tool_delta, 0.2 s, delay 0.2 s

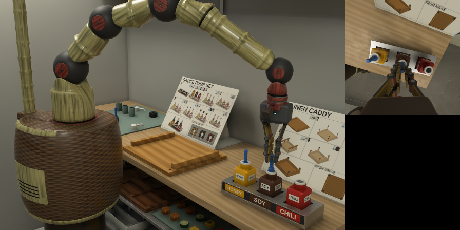R 325 486 1211, -1 100 0, 85 1 -52, 9. Base. Camera 664, 0 28 96, 100 0 0

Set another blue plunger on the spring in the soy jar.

R501500505500500500498 B500500500
